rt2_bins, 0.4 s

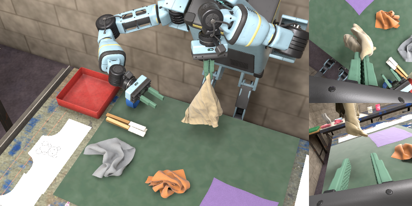R 519 -143 1018, 18 97 -14, 98 -18 -1, 39. L 521 56 1248, 22 13 -97, 50 -87 0, 3. Base. Camera 1405 322 2158, -58 -31 -75, -44 90 -3

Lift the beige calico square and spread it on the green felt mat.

0 132 135 128 128 128 130 150 128 128 128 128 128 128 243 128 128 128
